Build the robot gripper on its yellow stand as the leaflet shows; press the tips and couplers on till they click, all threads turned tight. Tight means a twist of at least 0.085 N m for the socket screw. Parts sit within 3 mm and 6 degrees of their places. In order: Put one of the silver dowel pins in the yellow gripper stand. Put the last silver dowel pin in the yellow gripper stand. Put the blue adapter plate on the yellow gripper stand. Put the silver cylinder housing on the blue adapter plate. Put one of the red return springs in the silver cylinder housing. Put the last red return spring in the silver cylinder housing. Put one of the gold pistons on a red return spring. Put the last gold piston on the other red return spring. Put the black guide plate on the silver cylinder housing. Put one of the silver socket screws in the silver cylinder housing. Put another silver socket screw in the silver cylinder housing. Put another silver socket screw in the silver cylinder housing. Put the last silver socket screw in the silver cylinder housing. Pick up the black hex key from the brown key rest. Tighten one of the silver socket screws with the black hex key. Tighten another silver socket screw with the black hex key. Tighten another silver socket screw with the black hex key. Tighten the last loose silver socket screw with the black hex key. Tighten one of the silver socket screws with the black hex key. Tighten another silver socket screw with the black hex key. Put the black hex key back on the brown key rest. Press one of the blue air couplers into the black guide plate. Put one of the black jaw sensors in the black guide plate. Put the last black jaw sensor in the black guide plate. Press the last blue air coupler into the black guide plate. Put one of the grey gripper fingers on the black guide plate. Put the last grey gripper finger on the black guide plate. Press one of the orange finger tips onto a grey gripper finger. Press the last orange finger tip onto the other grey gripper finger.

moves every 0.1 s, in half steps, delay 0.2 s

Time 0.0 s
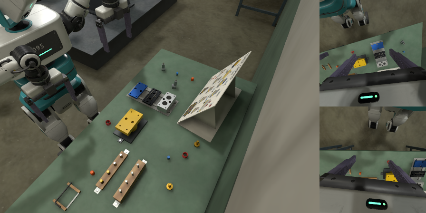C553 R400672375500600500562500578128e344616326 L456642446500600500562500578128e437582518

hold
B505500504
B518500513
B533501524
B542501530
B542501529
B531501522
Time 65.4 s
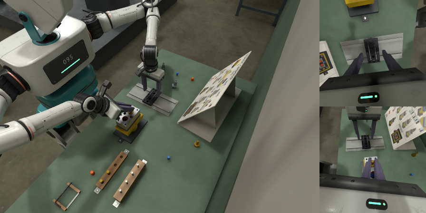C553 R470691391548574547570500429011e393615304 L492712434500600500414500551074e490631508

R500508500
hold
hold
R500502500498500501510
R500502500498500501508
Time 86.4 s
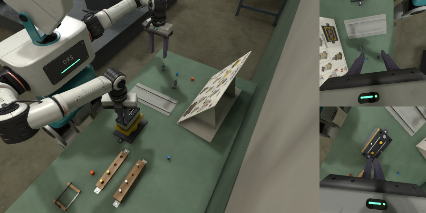C553 R464693372499600500600501500009e412612320 L501671463500600500414500550065e474630529

R500502500500500500510
R500502500500500500508
hold
hold
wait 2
R501490497
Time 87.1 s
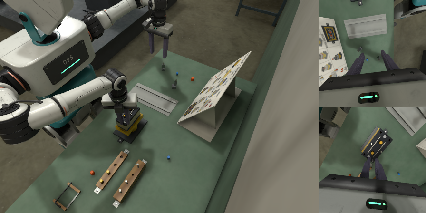C553 R464693372499600500600501500017e412612320 L501671463500600500414500550065e474630529

R503472492
R511470471500506500503
R523490441500512500500
R532510417500516500505
R533522410500516500500
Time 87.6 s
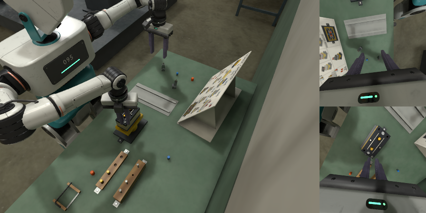C553 R466688368499600500600501497017e411611319 L501671464500600500414500550065e474629529

R533528410500516500504
R534528412499516498500
R534530412499516498500e497520488
R533534414497516499500
R527538430497512499500
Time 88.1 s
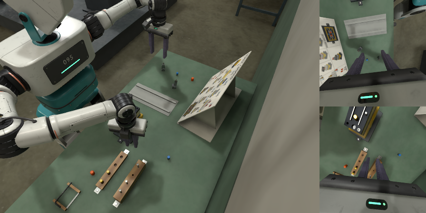C553 R475695344499600501598501482024e407617313 L501671463500600500414500550065e474630529

R516540458499508498500
R508530479499504498503
R503514492
hold
hold
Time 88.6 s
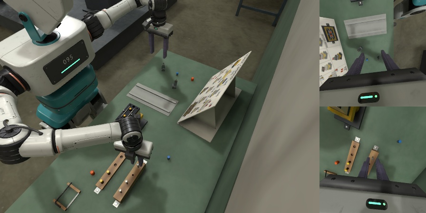C553 R480704330500600500596500473024e408623312 L501671463500600500414500550065e474629529

hold
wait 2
R500510500
R498520501
R498526501
R500522500
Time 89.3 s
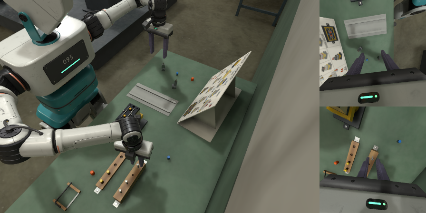C553 R480704330500600500596500473027e408624312 L501671463500600500414500550065e474629529

R502514499
hold
hold
R498500501500500500474
hold
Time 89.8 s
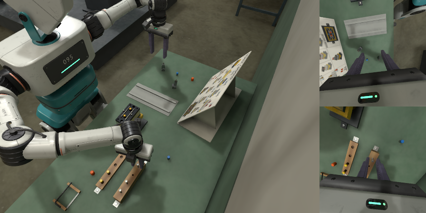C553 R480709330500600500596500473027e409626312 L501671463500600500414500550065e474629529

hold
hold
hold
hold
hold
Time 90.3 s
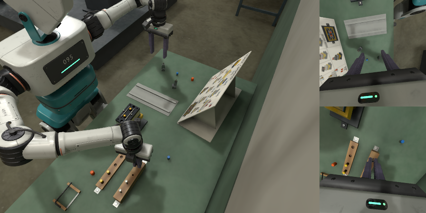C553 R480709330500600500596500473009e409626312 L501671463500600500414500550065e474629529

hold
R500480500
R500460500
R500446500
R500442504
R496434524500498500500
R491430548500494500500
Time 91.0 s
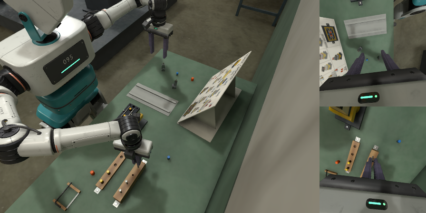C553 R480700331500600500596500473009e408623312 L501671463500600500414500550065e474629529

R488438569500492500500e505458520
R484450585501490502500
R482460590501490502500
R483464592501490502500
R484464593501490502500
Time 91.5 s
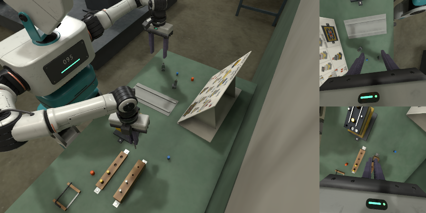C553 R477684347500600500598500480009e408613315 L501671463500600500414500550065e474629529

R484464593500490500500
R484464593500490500500
R483464592502488499500
R482466594503488501500e519472546
R484470593501490502500
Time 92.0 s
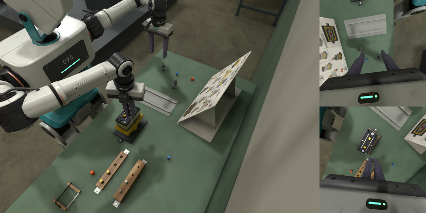C553 R472674373500600499599500489009e413606325 L501671463500600500414500550065e474629529

R484488593500490500500
R484510585502490499500
R490528555502494499500
R496538524
R498528505
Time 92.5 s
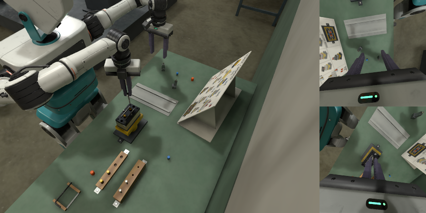C553 R468671397500600500600500499009e419601338 L501671464500600500414500550065e474629529

R500510500500498500500
R500500500500498500500
hold
R500500500
R500506500
R500510500
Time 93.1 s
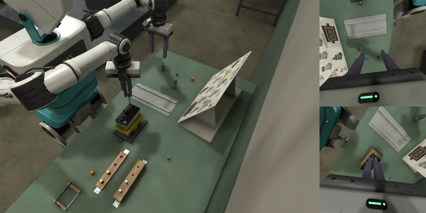C553 R467676398500600500600500500009e421603339 L501671463500600500414500550065e474629529

R500510500
R500510500
R500512500
R500512500
R500510500
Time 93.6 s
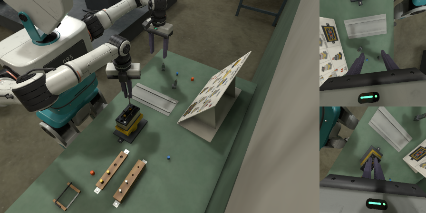C553 R467678398500600500600500500009e421604339 L501671463500600500414500550065e474629529

R500510500
R500512500
R500512500
R500510500
R500510500
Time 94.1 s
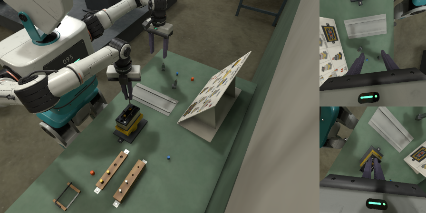C553 R467681398500600500600500500009e422606339 L501671463500600500414500550065e474629529

R500510500
R500512500
R500512500
R500510500
R500510500
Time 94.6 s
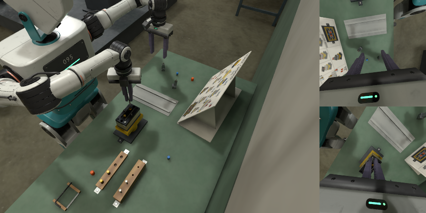C553 R467684398500600500600500500009e423607339 L501671463500600500414500550065e474629529

R500510500
R500510500
R500510500
R500512500
R500512500
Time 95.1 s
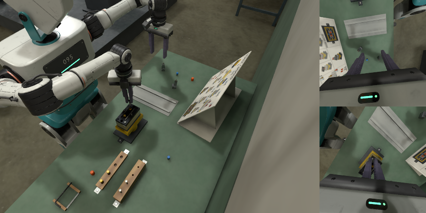C553 R467687398500600500600500500009e423608338 L501671463500600500414500550065e474629529

R500510500
R500510500
R500512500
R500512500
R500510500
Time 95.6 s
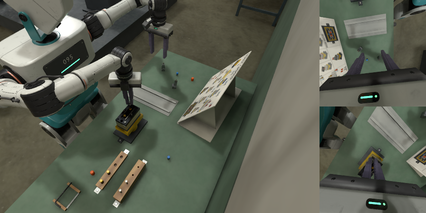C553 R467690398500600500600500500009e424610338 L501671463500600500414500550065e474629529

R500510500
Re499498503
R498502501501500502500
hold
hold
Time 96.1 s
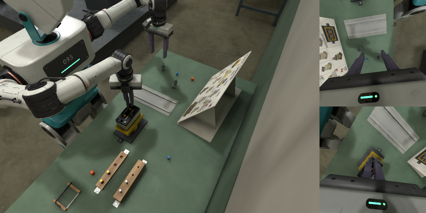C553 R468693398500600500600500500009e424610338 L501671463500600500414500550065e474629529

R496500502500500500510
R496500502500500500508
hold
R500500500
R502496499
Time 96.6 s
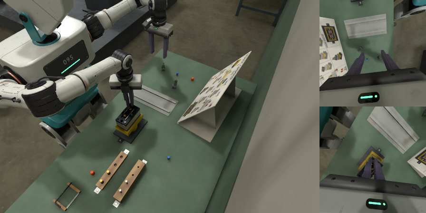C553 R467693398500600500600500500016e424610339 L501671463500600500414500550065e474629529

R501478497
R499460489500504500500
R501458460500516500500
R502466428500526500503
R502486409500532500500
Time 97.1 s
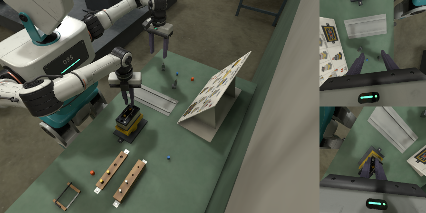C553 R467688397500600500600500499017e423608338 L501671463500600500414500550065e474629529

R502504404501534502500
R504514403501534502500e464502451
R504516403498534501500
R502514404497534499500
R502516404498534501503 L500500500
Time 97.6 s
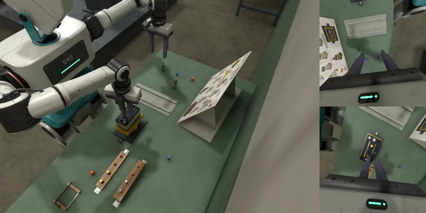C553 R468686374499600501595501470020e413607324 L501671463500600500414500550065e474629529

R504516403500534500500
R503516402500536500500
R503514402499536498500
R502514404497534499500
R502516404498534501500
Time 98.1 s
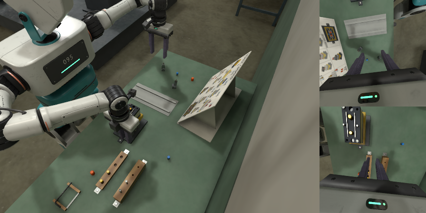C553 R469690347500600501580501441023e403610312 L501671463500600500414500550065e474629529

R504520403498534501503e482512484
R504528408500532500500e484514485
R503538417499530498500
R501546445497520499500
R501546473498510501500
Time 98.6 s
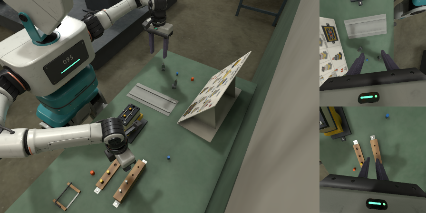C553 R470695321500600501558501418025e397615307 L501671463500600500414500550065e474629529

R500528491
R501508497499500498500
hold
hold
R500510500
